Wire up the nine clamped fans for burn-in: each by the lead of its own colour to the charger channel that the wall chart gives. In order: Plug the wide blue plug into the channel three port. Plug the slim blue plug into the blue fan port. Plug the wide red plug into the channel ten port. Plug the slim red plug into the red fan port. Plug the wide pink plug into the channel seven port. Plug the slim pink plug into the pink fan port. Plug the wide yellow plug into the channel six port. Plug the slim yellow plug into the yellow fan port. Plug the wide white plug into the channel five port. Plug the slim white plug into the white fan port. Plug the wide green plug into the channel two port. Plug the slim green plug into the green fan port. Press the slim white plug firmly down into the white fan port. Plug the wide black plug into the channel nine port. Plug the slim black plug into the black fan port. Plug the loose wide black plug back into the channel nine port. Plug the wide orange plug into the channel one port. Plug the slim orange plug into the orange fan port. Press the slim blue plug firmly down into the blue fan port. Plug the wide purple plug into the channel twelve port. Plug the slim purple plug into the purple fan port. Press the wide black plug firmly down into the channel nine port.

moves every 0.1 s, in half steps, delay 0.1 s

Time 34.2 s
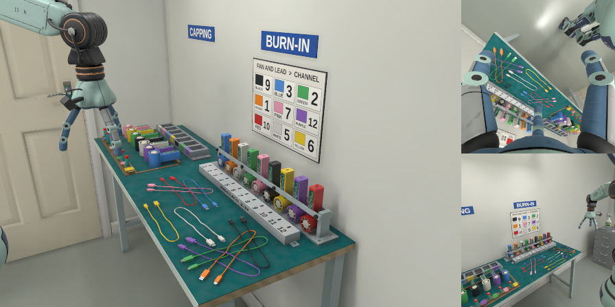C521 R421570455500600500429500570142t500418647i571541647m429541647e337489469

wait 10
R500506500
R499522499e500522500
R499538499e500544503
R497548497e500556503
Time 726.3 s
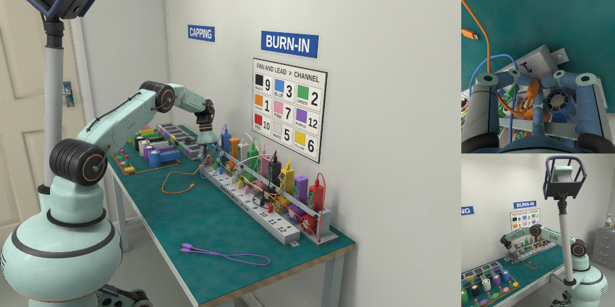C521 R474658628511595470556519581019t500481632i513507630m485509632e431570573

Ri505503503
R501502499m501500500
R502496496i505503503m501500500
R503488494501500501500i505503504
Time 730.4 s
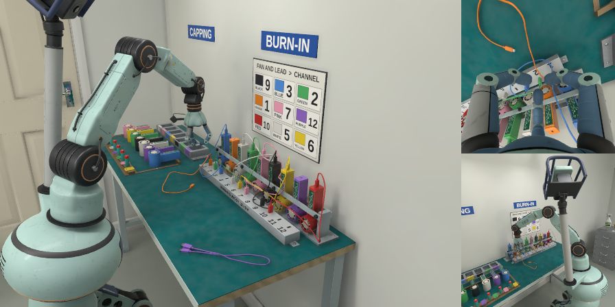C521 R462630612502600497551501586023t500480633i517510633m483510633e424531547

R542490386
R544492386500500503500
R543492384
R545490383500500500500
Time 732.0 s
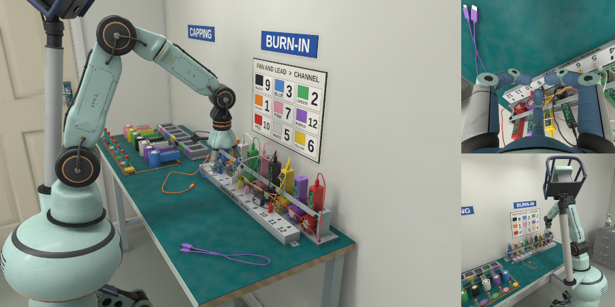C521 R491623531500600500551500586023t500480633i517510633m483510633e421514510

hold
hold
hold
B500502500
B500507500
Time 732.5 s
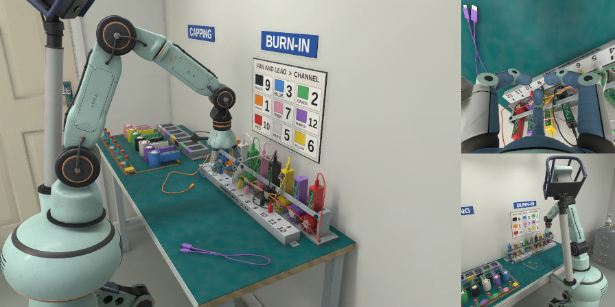C521 R491623531500600500551500586023t500480633i517510633m483510633e421514510

B500512500
B500516500
B500520499
B499524499
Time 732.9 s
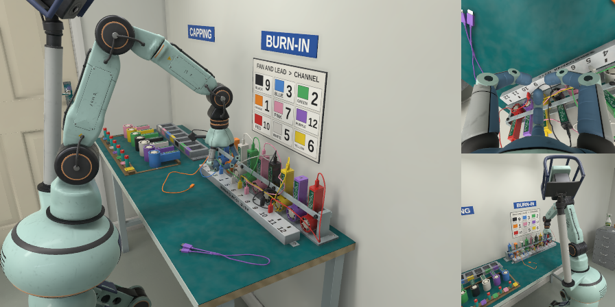C521 R488623536500600500551500586023t500480633i517510633m483510633e419514514

B499528499
B500531500
B500533500
B500535499
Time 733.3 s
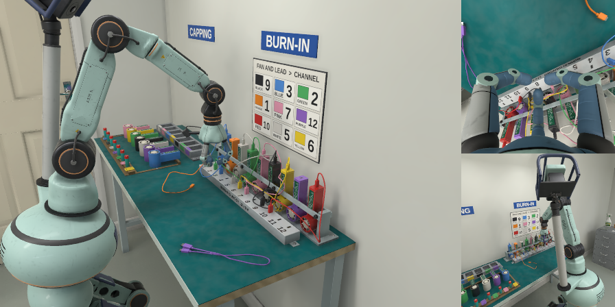C521 R482623547500600500551500586023t500480633i517510633m483510633e413514524

B499537499
B499538499
B499538499
B500537499
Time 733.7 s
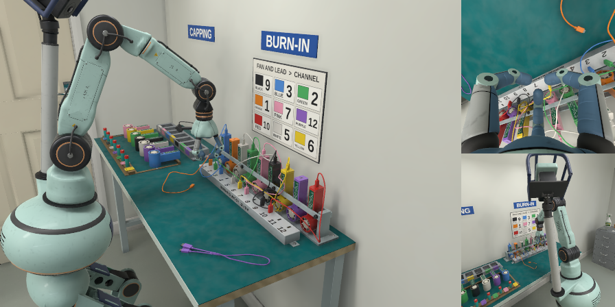C521 R475623559500600500551500586023t500480633i517510633m483510633e405514537

B500535500
B500533500
B500532499
B499529499
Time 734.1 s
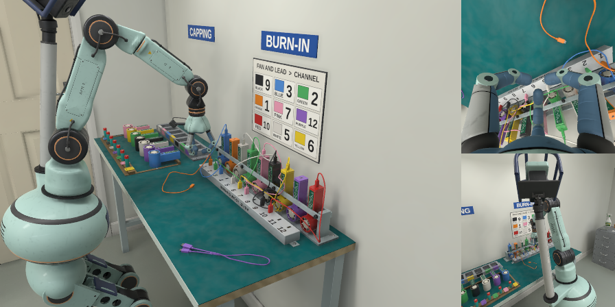C521 R466623574500600500551500586023t500480633i517510633m483510633e397514551

B499525499
B500522500
B500518500
B500514500
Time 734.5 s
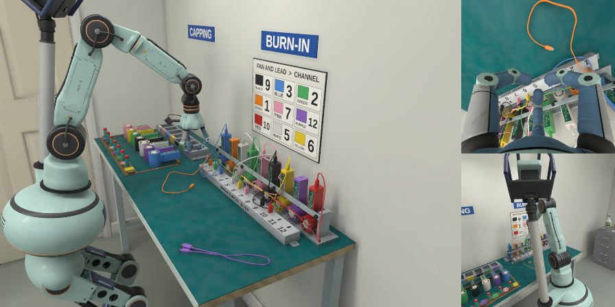C521 R461623582500600500551500586023t500480633i517510633m483510633e391514561

B500509500
hold
hold
hold
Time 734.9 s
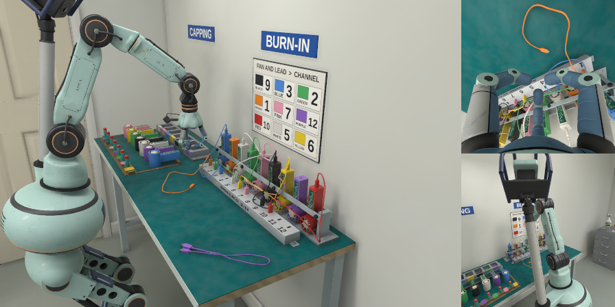C521 R459623586500600500551500586023t500480633i517510633m483510633e389514565

hold
hold
R500516503500510500500
R500534503500520500500
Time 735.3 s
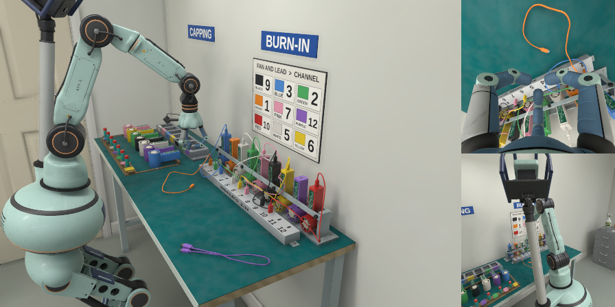C521 R459623585500600500552500585023t500480633i517510633m483510633e389514564

R500546506497532500500
R500554506497544500500
R500558506497552500500
R500556506497556500500
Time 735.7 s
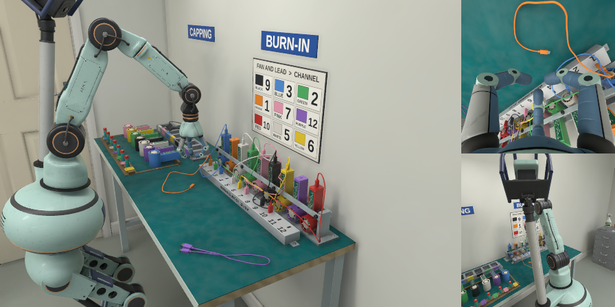C521 R459634586499600499573501568023t500480633i517510633m483510633e394516567

R500558508499558499500
R500562508499558499500
R500564506499550499500
R500562506499538499500
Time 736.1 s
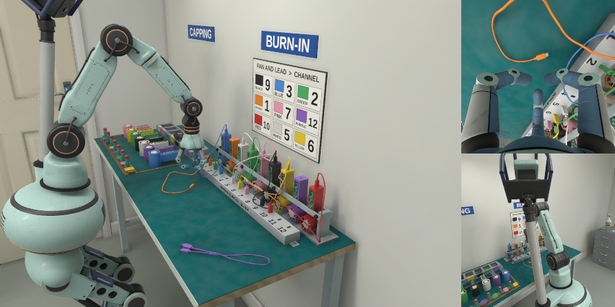C521 R459647588499600497595502531023t500480633i517510633m483510633e402521570

R500552506499520499500
R498540504
R500522503
hold
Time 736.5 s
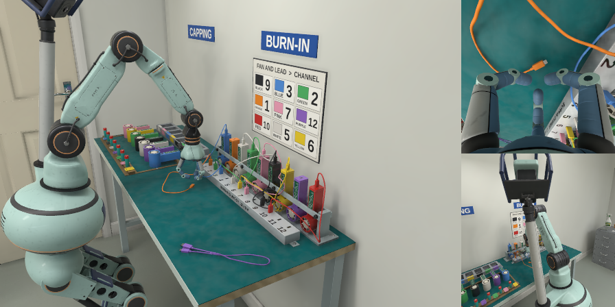C521 R459658589499600497598502518023t500480633i517510633m483510633e409526573

R500500500
hold
R499502501
R493520507
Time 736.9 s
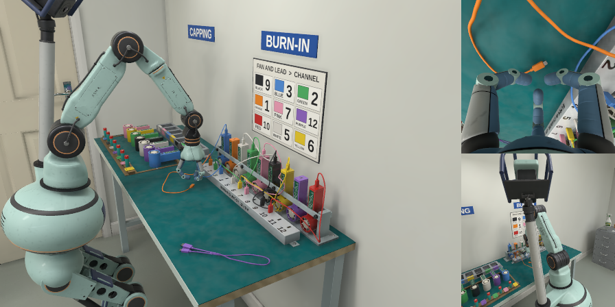C521 R459658589499600497598502519023t500480633i517510633m483510633e410527573

R490538512
R493540510
R496530504
R500518500
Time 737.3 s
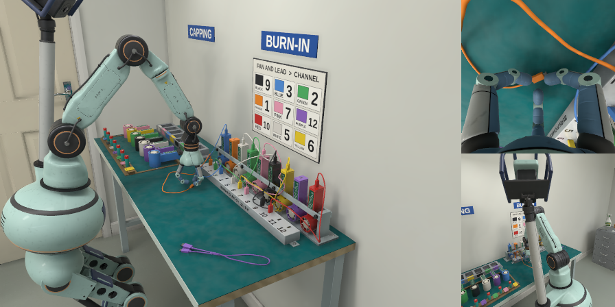C521 R458665591499600497598502519023t500480633i517510633m483510633e413530576

R500514500
R500508500
R500506500
hold
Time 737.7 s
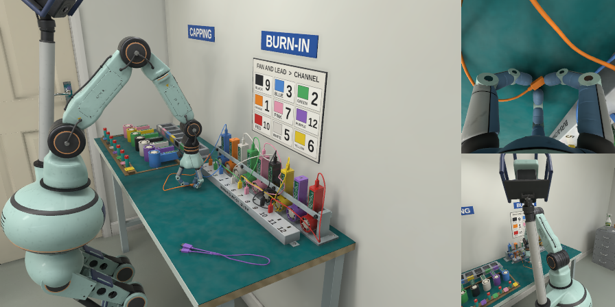C521 R458667591499600497598502519023t500480633i517510632m483510633e414532576

hold
Ri500500502
hold
Rt500505500i501501502m504497500
Ri501501501
R499504499t500505500m504497500
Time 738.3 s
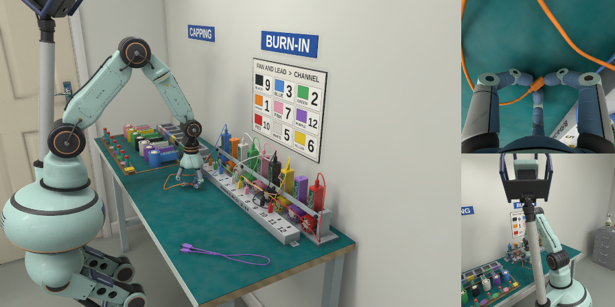C521 R458667591499600497598501519020t500483633i517510632m485509633e415532576

Rt500499500m505498500
R500504497t500499500m501500500
Rt500502499i498499500m502499498
Rt500505497i495497498m504497496
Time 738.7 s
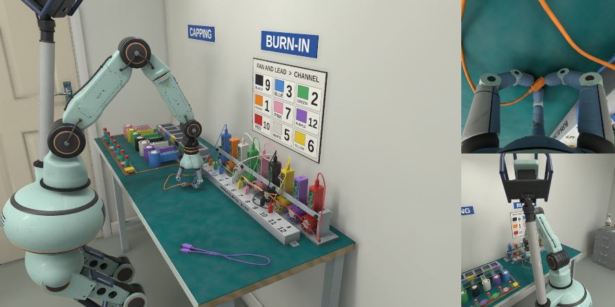C521 R458668591499600497598501519018t500484633i518510631m488507633e415532576

Rt500505497i494497498m505496496
hold
hold
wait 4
R499500499
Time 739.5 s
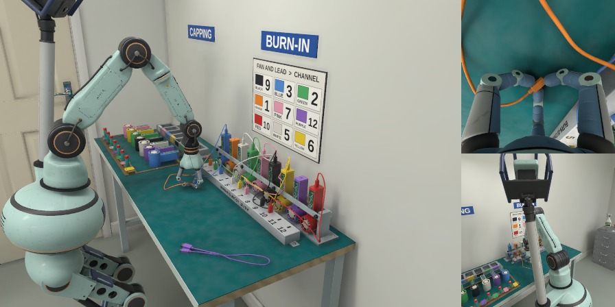C521 R458668591499600497598501519016t500485632i517509630m488507632e415532576

R499494499
R499486499
R500476500i498498499m503497497
R500468500t500502499i499499499m502497498
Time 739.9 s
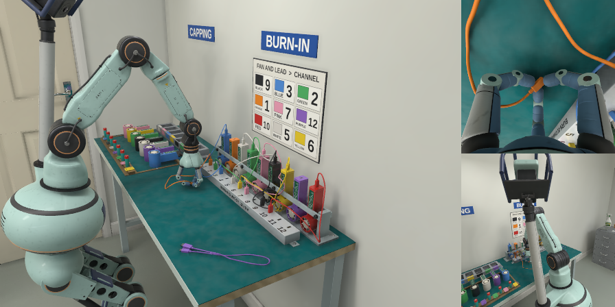C521 R458666591499600497598501519015t500486632i515509631m489507632e414531576

R500466500
R501468499
R500482500
R500494500
